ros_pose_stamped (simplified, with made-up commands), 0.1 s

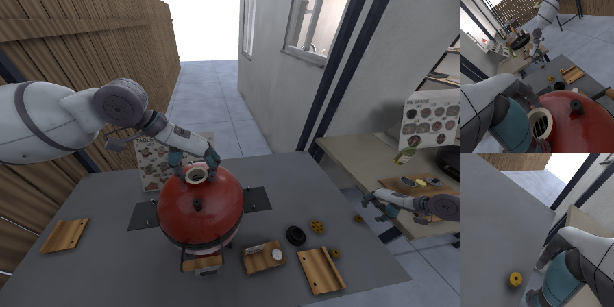R 656 -541 80, 1 0 -100, 91 40 0, 27, tips 21 25 153, 22 91 155, 9 54 93. L 466 178 381, -1 0 -100, -36 93 0, 59, tips 21 -18 153, 35 -97 154, 9 -97 155. Base. Head 12 41. Camera 187 17 733, 74 15 -66, 20 -98 0
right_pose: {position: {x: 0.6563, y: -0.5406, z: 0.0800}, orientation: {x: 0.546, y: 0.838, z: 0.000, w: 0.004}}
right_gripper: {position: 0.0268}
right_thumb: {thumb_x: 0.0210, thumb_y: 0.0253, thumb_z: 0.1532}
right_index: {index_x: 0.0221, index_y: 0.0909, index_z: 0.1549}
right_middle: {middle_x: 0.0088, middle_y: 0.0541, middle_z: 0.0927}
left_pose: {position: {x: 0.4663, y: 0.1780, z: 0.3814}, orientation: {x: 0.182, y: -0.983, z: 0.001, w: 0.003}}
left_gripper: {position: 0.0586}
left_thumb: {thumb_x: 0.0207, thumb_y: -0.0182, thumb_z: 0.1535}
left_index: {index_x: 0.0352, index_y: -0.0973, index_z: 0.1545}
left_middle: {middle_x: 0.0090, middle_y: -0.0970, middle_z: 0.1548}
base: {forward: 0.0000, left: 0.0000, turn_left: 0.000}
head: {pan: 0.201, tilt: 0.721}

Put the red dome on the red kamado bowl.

right_pose: {position: {x: 0.6563, y: -0.5406, z: 0.0805}, orientation: {x: 0.546, y: 0.838, z: 0.000, w: 0.004}}
right_gripper: {position: 0.0270}
right_thumb: {thumb_x: 0.0212, thumb_y: 0.0250, thumb_z: 0.1532}
right_index: {index_x: 0.0220, index_y: 0.0909, index_z: 0.1548}
right_middle: {middle_x: 0.0088, middle_y: 0.0534, middle_z: 0.0922}
left_pose: {position: {x: 0.4662, y: 0.1781, z: 0.3894}, orientation: {x: 0.182, y: -0.983, z: -0.001, w: 0.004}}
left_gripper: {position: 0.0437}
left_thumb: {thumb_x: 0.0261, thumb_y: -0.0694, thumb_z: 0.1371}
left_index: {index_x: 0.0318, index_y: -0.0703, index_z: 0.1485}
left_middle: {middle_x: 0.0084, middle_y: -0.0718, middle_z: 0.1468}
base: {forward: 0.0001, left: 0.0000, turn_left: 0.000}
head: {pan: 0.199, tilt: 0.721}
